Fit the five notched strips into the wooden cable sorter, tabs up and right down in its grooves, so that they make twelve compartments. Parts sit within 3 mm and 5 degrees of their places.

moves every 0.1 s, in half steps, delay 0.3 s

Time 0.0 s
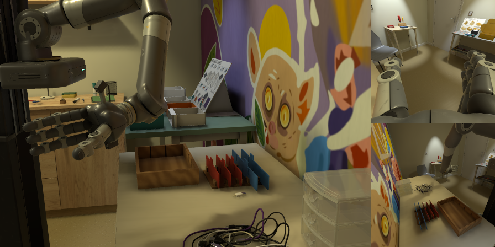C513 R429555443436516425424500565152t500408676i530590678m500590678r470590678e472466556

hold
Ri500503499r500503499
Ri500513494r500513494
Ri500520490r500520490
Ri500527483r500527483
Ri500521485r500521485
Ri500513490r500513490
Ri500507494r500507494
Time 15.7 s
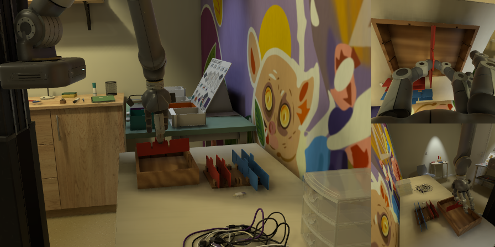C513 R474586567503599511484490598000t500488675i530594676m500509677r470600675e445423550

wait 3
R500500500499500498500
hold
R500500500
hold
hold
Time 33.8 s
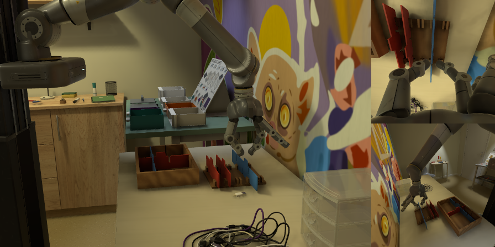C513 R546592542506600501599494515012t500481676i530625657m500516678r470623659e470460567

R500506500
R500514500502500499500
R499528498
R499538498t500504500m500496500r500502498
R500534500t500505500m500495500
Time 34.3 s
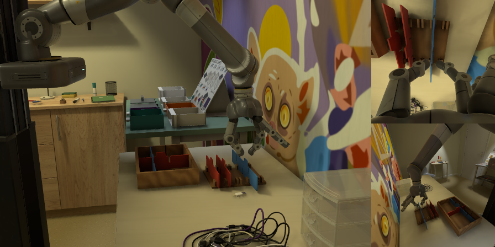C513 R546592542506600501599494515012t500481676i530625657m500516678r470623659e470460567

R501522502m500495500
Rt500505500m500495500
R500502500t500505500m500495500
Rt500501500m500499500
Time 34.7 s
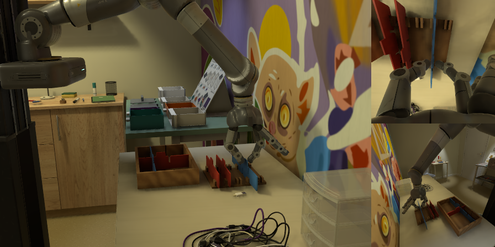C513 R546599542506600501599494515007t500483676i530625657m500514678r470622659e472465565

Rt500509496i500497503m500485493r500501499
R498498501t500518491i500493506m500470483r500497502
R498488501t500525486i500493506m500461475r500494505
R500474500i500492506m500463476r500493506
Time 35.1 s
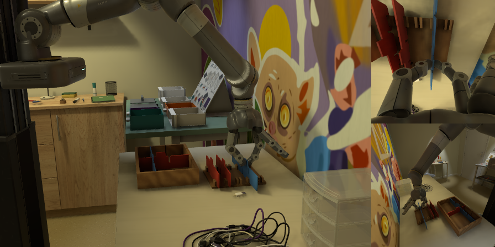C513 R546601542506600501599493515001t500487676i530625657m500511679r470622659e472466565

R500452500t500525487i500492506m500462476r500495504
R500436500i500492506r500495503
R500430500i500492505r500496503e484456513
R496438500i500492505
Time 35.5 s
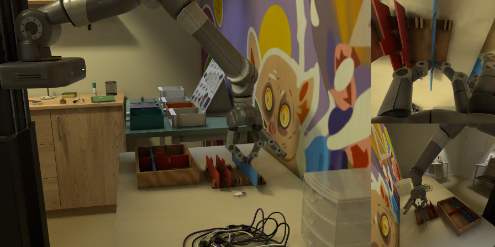C513 R546598542507600501599493515000t500488675i530617663m500509677r470614666e472463565

R484456504t500524487i500492505
R467472509i500492505r500501499
R442488516502500499500
R421496524
